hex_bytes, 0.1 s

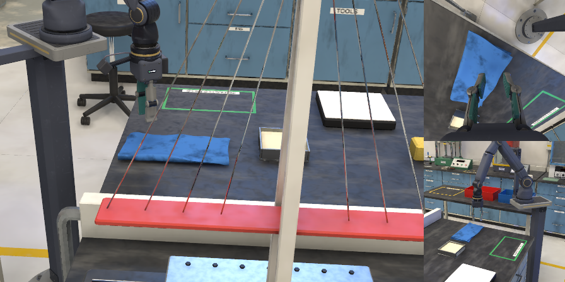R -128 564 1218, 1 100 0, -46 1 89, 36. Camera 1467, 2 46 89, 100 -3 0

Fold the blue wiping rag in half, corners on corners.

79B7B08068038038EF9F8
